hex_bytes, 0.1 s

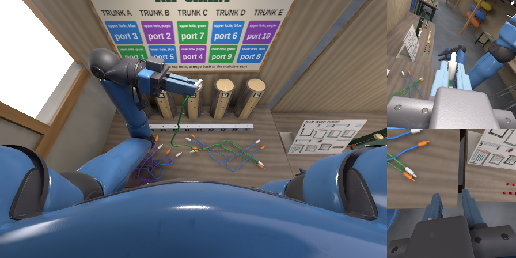R 549 644 116, 21 84 50, 91 -35 21, 36. L -6 251 256, 97 16 -19, -13 -30 -94, 15. Base. Head 0 62. Camera 1738, 0 88 47, 100 0 0

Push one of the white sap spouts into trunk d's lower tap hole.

8008008008008008009DF76174C81B8997CF785FFF800800800800800
